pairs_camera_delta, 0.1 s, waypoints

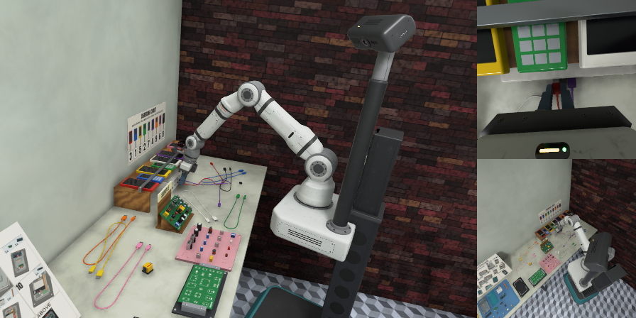R -280 113 1574, -34 86 39, 16 -35 92, 15. Base. Camera 1549, 12 -92 -37

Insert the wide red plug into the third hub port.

position x=-7 y=-2 z=+1 rotation rx=-0.1 ry=+1.3 rz=+0.1 grip=-15 | base forward=+0 left=+0 turn_left=+0.0
